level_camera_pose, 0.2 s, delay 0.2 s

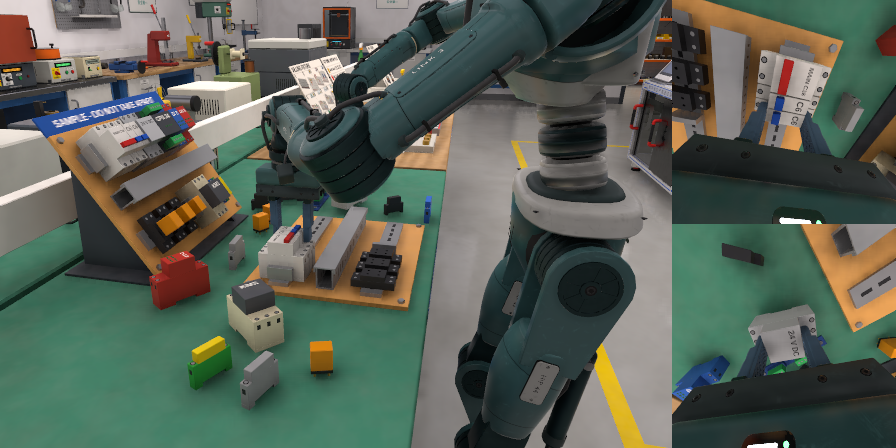R 33 347 1158, 0 100 0, -59 0 -81, 45. L -77 351 835, 0 100 -1, -97 0 23, 44. Base. Camera 420, 0 37 93, 100 0 0
R508587540500600500441500419045 L481588459500600499403500523044 B500500500

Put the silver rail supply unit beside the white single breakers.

R508575540500600500441500419035 L481587459500600499403500523035
